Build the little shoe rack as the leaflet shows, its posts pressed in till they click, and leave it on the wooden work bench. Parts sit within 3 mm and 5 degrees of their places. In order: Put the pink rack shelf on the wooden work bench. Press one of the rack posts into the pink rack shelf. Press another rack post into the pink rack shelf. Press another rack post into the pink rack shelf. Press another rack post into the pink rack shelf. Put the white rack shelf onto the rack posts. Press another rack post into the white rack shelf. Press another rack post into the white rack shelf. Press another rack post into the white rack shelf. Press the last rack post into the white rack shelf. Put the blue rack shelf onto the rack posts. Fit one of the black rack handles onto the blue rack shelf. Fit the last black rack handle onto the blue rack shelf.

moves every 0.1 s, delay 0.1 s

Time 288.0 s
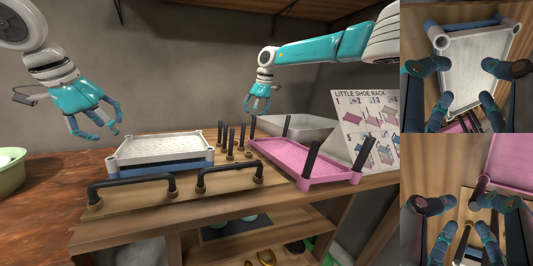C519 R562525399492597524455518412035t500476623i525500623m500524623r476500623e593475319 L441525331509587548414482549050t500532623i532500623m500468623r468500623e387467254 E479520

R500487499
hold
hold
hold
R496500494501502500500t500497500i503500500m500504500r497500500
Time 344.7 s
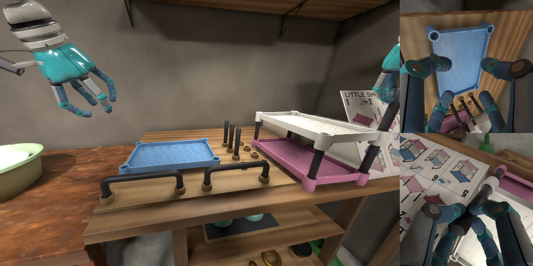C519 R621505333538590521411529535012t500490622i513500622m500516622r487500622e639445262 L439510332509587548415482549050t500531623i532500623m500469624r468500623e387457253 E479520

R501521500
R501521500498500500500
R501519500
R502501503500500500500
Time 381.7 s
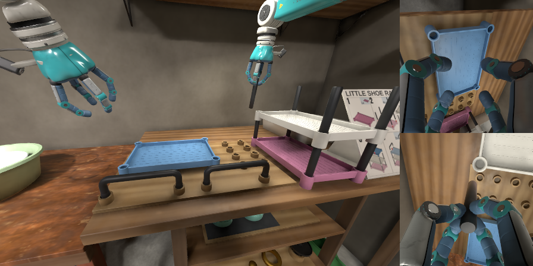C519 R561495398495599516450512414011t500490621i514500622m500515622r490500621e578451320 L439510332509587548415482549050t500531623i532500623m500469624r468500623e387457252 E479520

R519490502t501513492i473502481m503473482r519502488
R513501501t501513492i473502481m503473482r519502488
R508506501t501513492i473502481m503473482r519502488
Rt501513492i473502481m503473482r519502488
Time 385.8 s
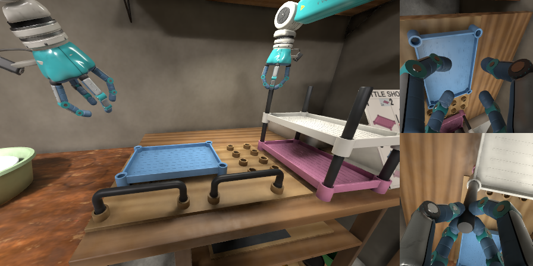C519 R572501390496599513452510413012t500488622i513500621m500514621r488500622e597450314 L439510332509587548415482549050t500531623i532500623m500469624r468500623e387457252 E479520

Rt501515490i471503478m505473480r519503488
R500502499t501521485i465502470m504467472r527503480
R500506499t501521485i465502469m504466471r528503479
R501509499t501521485i465502469m504466471r528503479
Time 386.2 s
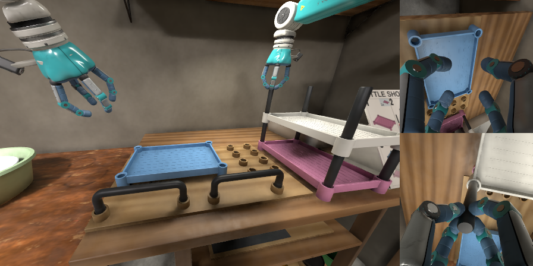C519 R572502390496599513452510413011t500489622i513500621m500513621r488500622e597451314 L439510332509587548415482549050t500531623i532500623m500469624r468500623e387457252 E479520

R501509500t501521485i467502473m504467473r528503479
R500508500t501521485i467502473m504467473r528503479
R500509499t501521485i467502473m504467473r528503479
R501510499t501521485i467502473m504467473r528503479
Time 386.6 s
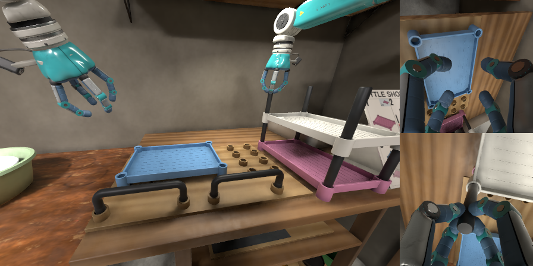C519 R572505390496599514452510413011t500489621i513500621m500513620r488500622e597452315 L439510332509587548415481549050t500531623i532500623m500469624r468500623e387457252 E479520

Rt501521485i467502473m504467473r528503479
Rt501521485i467502473m504467474r528502479
R502509500t501521485i467502473m504467474r528502479
Rt501521485i467502473m504467474r528502479
R502512500t501521485i467502473m504467474r528502479
R502515500t501521485i467502474m504467474r528502479
R502516500t500523483i468500474m500468475r532500472
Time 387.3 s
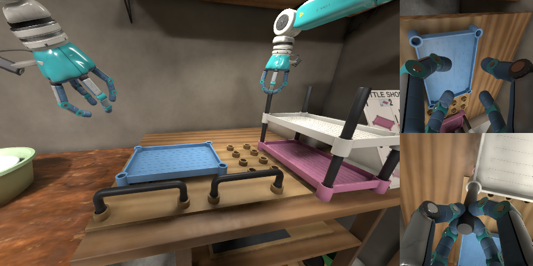C519 R572505390495599514452510413011t500489621i513500620m500513620r488500621e598452315 L439510332509587548415481549050t500531623i532500623m500469624r468500623e387457253 E479520

hold
R502512500
R502506500
R502501500
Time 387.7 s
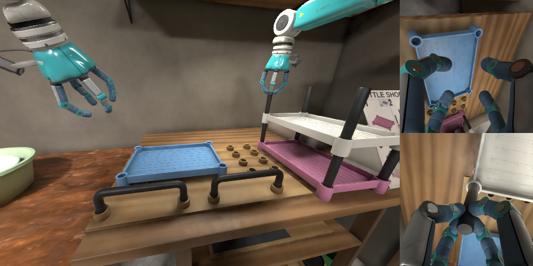C519 R572505390496599514452510413011t500489621i513500620m500514620r489500621e597452315 L439510332509587548415482549050t500531623i532500623m500469624r468500623e387457252 E479520

R502497500
R503493500
R505490499
R504491499
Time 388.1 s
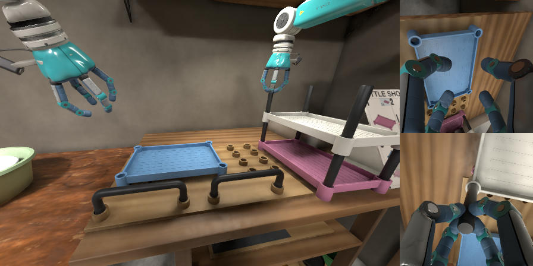C519 R573504390496599513452510413011t500489621i513500621m500514620r489500621e597451314 L439510332509587548415482549050t500531623i532500623m500469624r468500623e387457252 E479520

hold
hold
R498501499t500520485i470500477m500470478r529500476
R496504498t500510494i485500492m500485492r515500491
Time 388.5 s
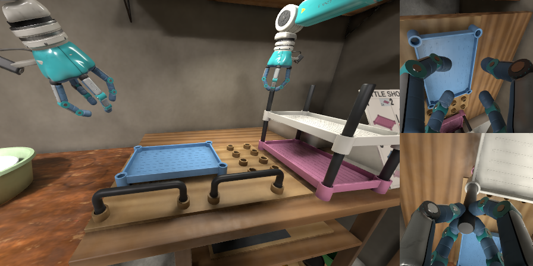C519 R573503390496599513452510413011t500489621i513500621m500514620r489500621e597451314 L439510332509587548415482549050t500531623i532500623m500469624r468500623e387457252 E479520

R497504498t500499500i500500501m500500501r500500501
R499502499t500498500i501500500m500501500r499500500
Rt500498500i502500500m500502500r498500500
R500498499t500497499i503500499m500503499r497500499
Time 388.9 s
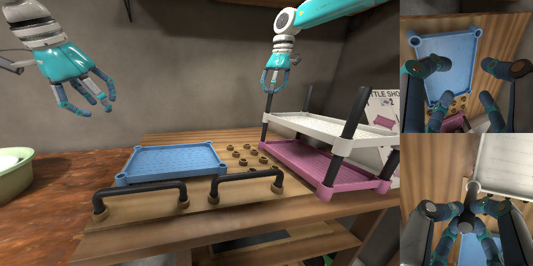C519 R572505390496599513452510413016t500486622i515500622m500516621r486500622e597452314 L439510332509587548415482549050t500531623i532500623m500469624r468500623e387457252 E479520

R500490499t500489500i511500500m500511500r488500499
R500479498t500483501i518500501m500518501r483500500
R498470497i514500502m500513502r485500501
R496468494i508500501
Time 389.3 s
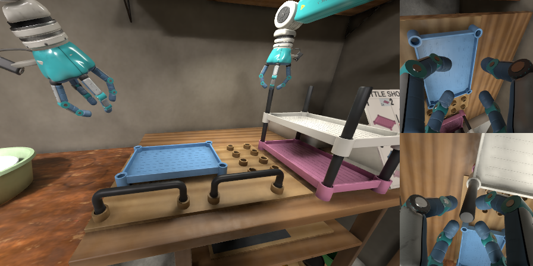C519 R572498390496599513452510413044t500471622i529500622m500529622r473500622e596449314 L439510332509587548415482549050t500531623i532500623m500469624r468500623e387457252 E479520

R491476490
R487488485r498500501
R483503481501501501500
R478516477502502503500
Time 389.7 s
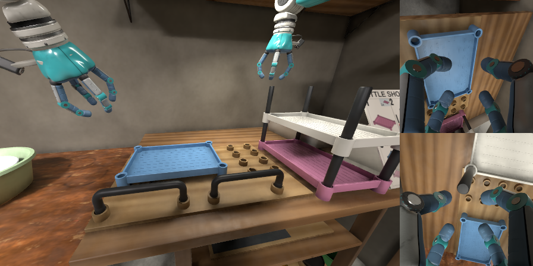C519 R566493384496599514452510413049t500469623i531500623m500531623r468500623e599445312 L439510332509587548415482549050t500531623i532500623m500469624r468500623e387457252 E479520

R474526473502502503500
R472531471502502503500e514502493 L501500499
R471534470502501503500e510502495 L502508497
R470534470502501503500 L504519494
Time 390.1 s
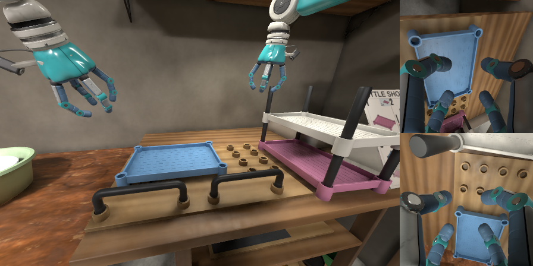C519 R554505372491598517449511415049t500469623i531500623m500531623r468500623e605446309 L439512332509587548415481549050t500531623i532500623m500469624r468500623e387458252 E479520

R471533470502502503500 L507532490500501500500
R471533470502502503500 L508542488
R471533470502501503500 L509547487500501500500
R471533471502501503500 L510547487
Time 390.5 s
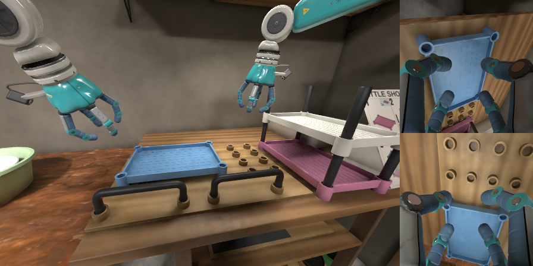C519 R541520359488597520447511416049t500469623i531500623m500531623r468500623e605449310 L442529328510587548416481550050t500531623i532500623m500469624r468500623e386466253 E479520

R470533471502502503500 L510544488500501499500e503524504
R470534470502502503500 L508538489500501499500
R471532471503502503500 L506527492
R471532471502502503500 L504520493500501500500
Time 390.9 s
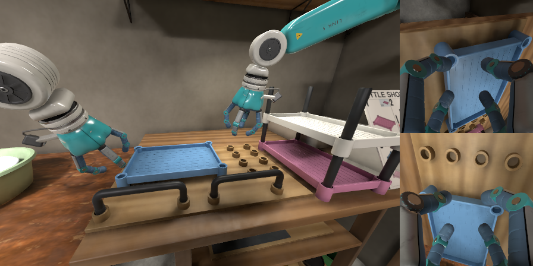C519 R528535347484596523444511418049t500469623i531500623m500531623r468500623e599454314 L446546323511587548416482551050t500531623i532500623m500469624r468500623e387477254 E479520

R474528474502501503500e478514512 L502508497
R479524478502501502500e479512510 L501502498
R484517483
R490511489500500501500
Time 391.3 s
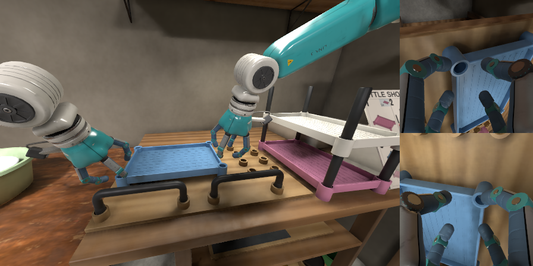C519 R519546337482595525442511419049t500469623i531500623m500531623r468500623e590459319 L447549322511587548417482552050t500531623i532500623m500469624r468500623e387478254 E479520

R495504494
hold
hold
hold
R501506500t500504501i496500501m500496501r505500500 L501505501t500495500i495500500m500506500r506500500
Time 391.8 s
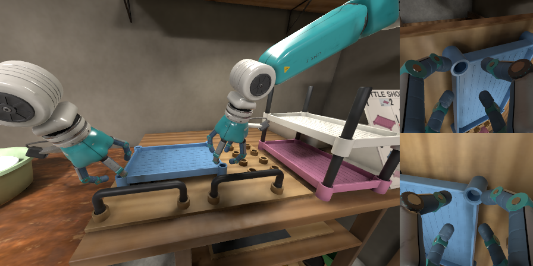C519 R517547336481595525443510419049t500469623i531500623m500531623r468500623e589460319 L447548322511587548417482552050t500531623i532500623m500469624r468500623e387478254 E479520

R501513500500501500500 L501513501
R501519500t500504500i496500500m500495500r505500500 L501519501t500495500i495500500m500506500
R501519500t500506500i494500500m500494500r506500500 L501519502t500495500i495500500m500506500r506500500e505511503
R502515499t500506500i494500500m500494500r505500500 L502515501t500495500i495500500m500506500r506500500
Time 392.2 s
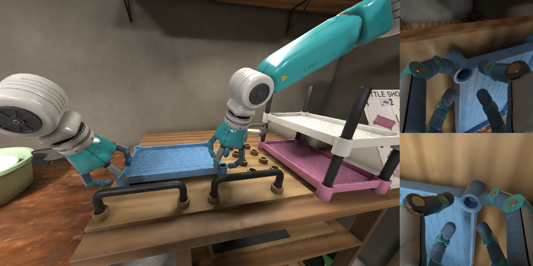C519 R517554336481595525442510419041t500472623i528500623m500527624r473500623e588465320 L447555323511587548417482552039t500526623i527500623m500474624r473500623e389483255 E479520

R502510499t500505500m500494500r506500500 L502510500t500495500i495500500m500506500r506500500
R501504499t500505500i494500500m500494500r506500500 L501505500t500495500i495500500m500506500r506500500
R500501499t500505500i494500500m500494500r506500500 Lt500495500i495500500m500506499r501500499
Rt500505500i496500500m500494500r506500500 Lt500499500i499500500m500506499r500500499
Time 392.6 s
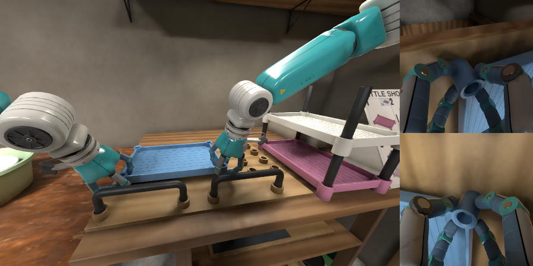C519 R518558336481595525442510419028t500479623i522500624m500521624r479500623e588468321 L447559324511587548416482552027t500521623i522500623m500480624r478500624e390485256 E479520

Rt500500499i500500499m500494499r501500499 Lt500497498i495500498m500505497r507500497
Rt500505498i492500497m500493497r507500497 L501499499500501500500t500493496i489500495m500511495r514500495
R500499500t500510495i486500493m500487493r513500493 Lt500488494i484500492m500516492r519500492
Rm500488494r513500494 Lt500488495i483500492m500516492r519500492
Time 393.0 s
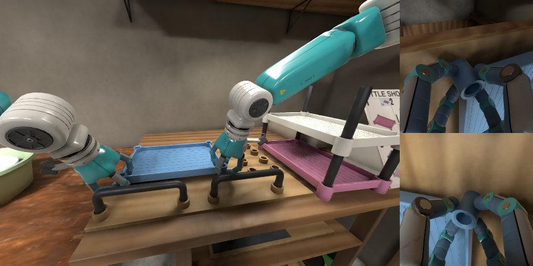C519 R518558336481595525442510419024t500480623i521500623m500518624r481500623e588468321 L447559324511587547417482553025t500520623i521500623m500482623r479500623e390485256 E479520

Lr518500492
Ri487500495
hold
L500498499501500500500
hold
R499493499 L499493499
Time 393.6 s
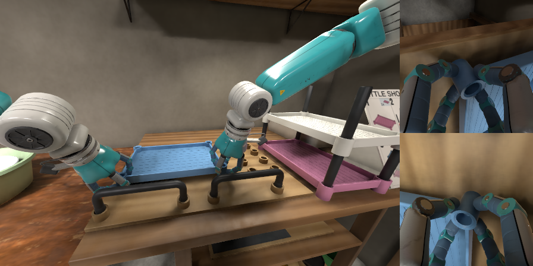C519 R518558336481595525442510419024t500480623i520500623m500518623r481500623e588468321 L447559324511587548417482553024t500520623i521500623m500483623r480500623e390485256 E479520

R497483499e499489499 L497483499
R490472498501501500500e493483500 L490472500
R481464496501502500500e489479500 L481464501501502500500
R474461493500503500500t500510496i486499494m500487494r514499494e482481501 L473460502501503500500
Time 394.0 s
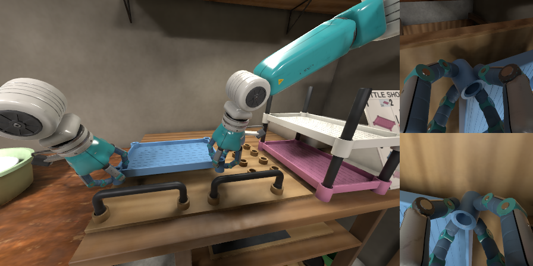C519 R513548336482595526441510420024t500480623i520500623m500518623r481500623e585461321 L443549324511587548417482553024t500520623i521500623m500483623r480500623e386478253 E479520

R470462490500505500500t500512495i484499493m500485492r515499493e477482501 L468463502500504500500
R466459492501505501500t500513494i482499492m500483491r517499492e472478500 L465458505501505500500
R466462490500504501500i482499492r517499492 L465462502501505500500
R465461492500504500500i483499492r517499492 L465461503501504500500
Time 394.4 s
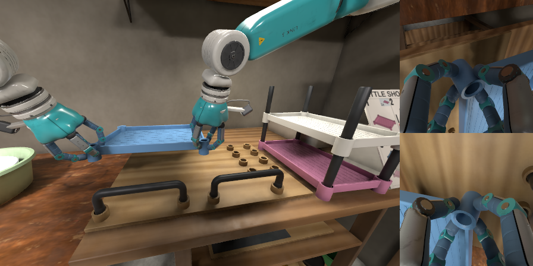C519 R500532332483595527436510424023t500480623i520500623m500517623r482500623e575453321 L428533325515587547421482559024t500520623i521500623m500483623r480500623e378467245 E479520

R466461492500504500500i483499492r516499492 L465462503500504500500
R466461491500504501500 L465461503500504500500t500488494i483501492r518501491
R466461491501504501500 L465461503501504500500i483501492r518501491
R465461491501504500500i483499492r517499492 L465461503501504500500i483501492r518501491
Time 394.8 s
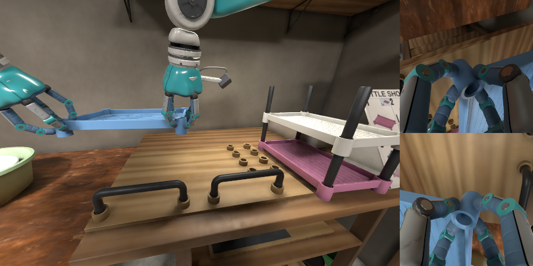C519 R485516329485595528431510428023t500480623i520500623m500517623r482500623e562446318 L413517327517587546425482563024t500520623i521500623m500482623r480500623e374460237 E479520

R466462491500504500500i483499492r517499492 L466462502501504500500i483502492m500515493r518502492
R466462491500504501500i483499492m500484492r517499492 L466462503501504500500i483502492r518502492
R466463491501504501500i483499492r517499491 L466463503500504500500i483502492r518502491
R466462491501504501500i483499492r517499491 L466462503500504500500i483502492r518502491
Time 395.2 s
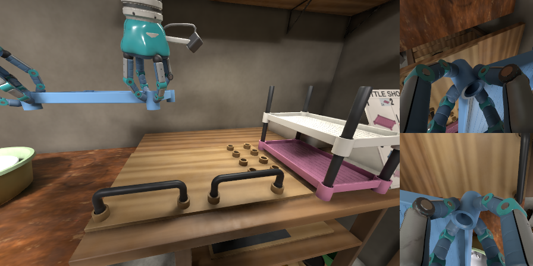C519 R470500326487595529427510433023t500480623i520500623m500517623r482500623e548440314 L398501329521587544429482568024t500520623i521500623m500482623r479500624e372457234 E479520

R466462491500504500500i483499492r517499491 L466462502501504500500i483502492r518502491
R468464492500504500500i483498492r517498491 L468464502501503500500i483502492r518502491
R471467492501503501500i483498492r517498491 L471467502500503500500i483502492r518502491
R477472493501503501500i483498492r517498491 L476472502500502500500i483502492r518502491
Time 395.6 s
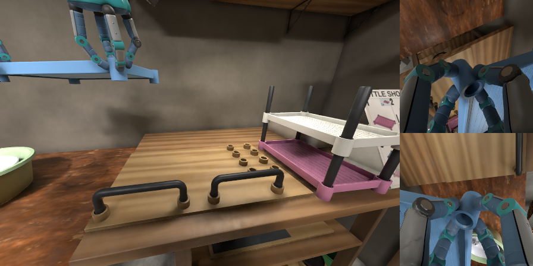C519 R456486324489595529423510437023t500481623i520500623m500518623r482500623e534435306 L385487330524587543433483572024t500520623i521500623m500482623r479500624e374453236 E479520

R484480495i483498492r517498491 L483480501501501500500i483502492r518502491
R490487497i483498492r517498491 L490487500501501500500i483502492r518502491
Ri483498492r517498491 Li483502492r518502491
Ri483498492r517498491 Li483502492r518502491
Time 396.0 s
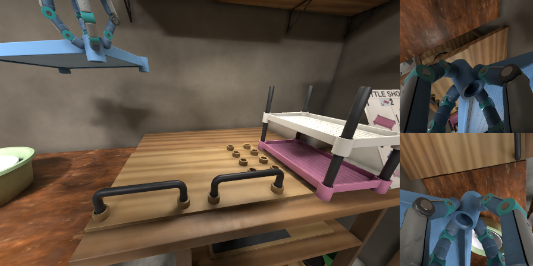C519 R451480323489595530422510438023t500481623i520500623m500518623r482500623e528434301 L380481330525587542435482574024t500520623i521500623m500482623r479500624e376452238 E479520

Ri483498492r517498491 Li483502492r518502491
Ri483498492r517498491 L500498499i483502492r518502491
Ri484498493r517498491 Li483502492r518502491 B500500498
R501498499500500500500i484498493r517498491 Li483502492r518502491 B500500493
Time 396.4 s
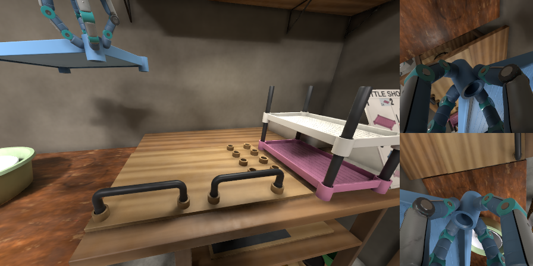C519 R451480323489595530422510438023t500481623i520500623m500518623r482500623e528434302 L380481330524587542435482574024t500520623i521500623m500482623r479500624e376452238 E479520

Ri484498493r517498491 Li483502492r518502491 B500500485
R501498498i484498493r517498491 Li483503492r518503491 B499500476
Ri484498493r517498491 L501497499i483503492r518503491 B499499468
R502498499i484498493r517498491 Li483503492r518503491 B499498462
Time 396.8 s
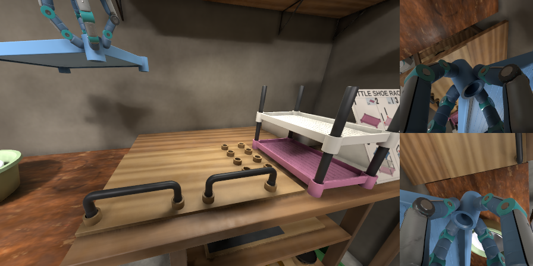C519 R451480323489595529422510439023t500481623i520500623m500518623r482500623e528434302 L380481330524587542435482574024t500520623i521500623m500482623r479500624e376452238 E479520

Ri484498493r517498491 L501498501i483503492r518503491 B499496456
Ri484498493r517498491 Li483503492r518503491 B498495450
R501498499i484498493r517498491 Li483503492r518503491 B498493442
Ri484498493r517498491 Li483503492r518503491 B498491437
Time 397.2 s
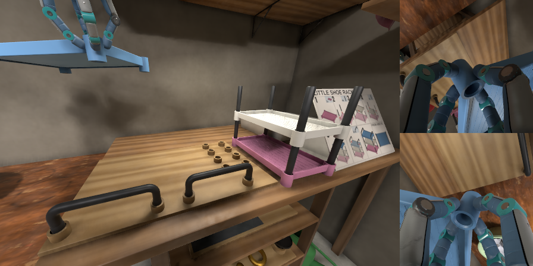C519 R451480323489595530422510438023t500481623i520500623m500518623r482500623e528435302 L380481331524587542435482574024t500520623i521500623m500482623r479500624e376452239 E479520

Ri484498493r517498491 L501498501i483503492r518503491 B498489434
Ri484498493r517498491 Li483503492m500514493r518503491 B498487428
R501498500i484497493r517498491 Li483503492r518503491 B498484424
Ri484497493r517498491 Li483503492r518503491 B498481423
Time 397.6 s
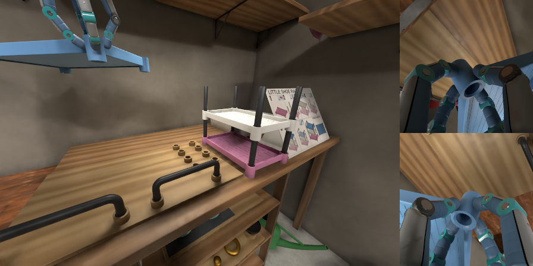C519 R451480323489595529422510439023t500481623i520500623m500518623r482500623e528434302 L380481331524587542435482574024t500520623i521500623m500482623r479500624e376452239 E479520

R501498499i484497493r517497491 Li483503492r518503491 B498479419
Ri484497493r517497491 L500499500i483503492r518503491 B499476415
R501499500500501500500i484497493r517497491 Li483503492r518503491 B500473413
Ri484497493r517497491 Li483503492r518503491 B502470413
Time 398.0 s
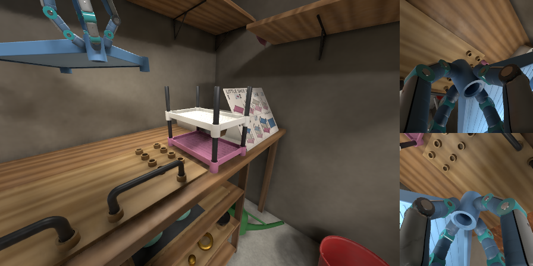C519 R451480323489595529421510439023t500481623i520500623m500518623r482500623e528434302 L380481331524587542435482574024t500520623i521500623m500482623r479500624e377452239 E479520

R501499500i484497493r517497491 Lt500488494i483503492r518503491 B503467417
Ri484497493r517497491 Li483503492r518503491 B503464428
Ri484497493r517497491 Li483503492m500514494r518503491 B502461440
Ri484497493r517497491 Li483503492r518503491 B502458438
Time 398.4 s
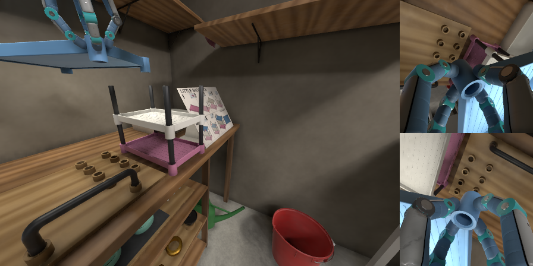C519 R451481323489595529421510439023t500481623i520500623m500518623r482500623e528434302 L381482331524587542435483574024t500520623i521500623m500482623r479500624e377452239 E479520

Ri484497493r517497491 L500497498i483503492r518503491 B502455436
Ri484497493r517497491 Li483503492r518503491 B502453444
Ri484497493r517497491 L499499500i483503492r518503491 B501451453
Ri484497493r517497491 Li483503492r518503491 B501448463
